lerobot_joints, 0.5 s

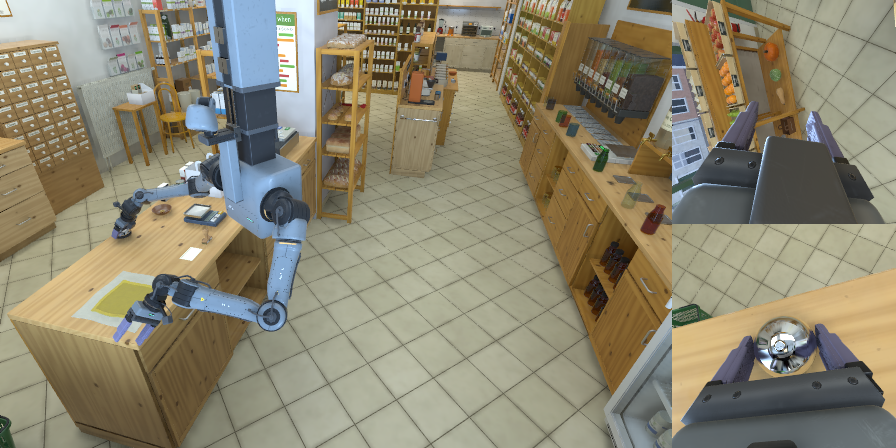R joints -16 51 31 66 -36 -41 -100, 333 -832 919, 26 -51 -82, -89 -45 0, 83. L joints 31 23 -48 106 -15 -76 -24, 591 73 1059, 74 -3 -67, -67 1 -74, 70. Torso joints 542. Base. Camera 719 1129 2050, -60 -59 -54, -71 70 2
{"right_j1.pos": -16.1, "right_j2.pos": 51.2, "right_j3.pos": 30.7, "right_j4.pos": 65.7, "right_j5.pos": -35.9, "right_j6.pos": -40.7, "right_j7.pos": -99.7, "right_grip.pos": 89, "left_j1.pos": 31.2, "left_j2.pos": 23.4, "left_j3.pos": -47.7, "left_j4.pos": 106.4, "left_j5.pos": -15.0, "left_j6.pos": -76.2, "left_j7.pos": -24.4, "left_grip.pos": 75, "t1.pos": 541.9, "forward.pos": 0.0, "left.pos": 0.0, "turn_left.pos": 0.0}

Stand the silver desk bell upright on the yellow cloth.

{"right_j1.pos": -20.9, "right_j2.pos": 46.6, "right_j3.pos": 31.7, "right_j4.pos": 83.4, "right_j5.pos": -39.9, "right_j6.pos": -47.5, "right_j7.pos": -96.1, "right_grip.pos": 74, "left_j1.pos": 31.2, "left_j2.pos": 23.3, "left_j3.pos": -47.7, "left_j4.pos": 106.4, "left_j5.pos": -15.1, "left_j6.pos": -76.3, "left_j7.pos": -24.4, "left_grip.pos": 75, "t1.pos": 541.5, "forward.pos": 0.0, "left.pos": 0.0, "turn_left.pos": 0.0}
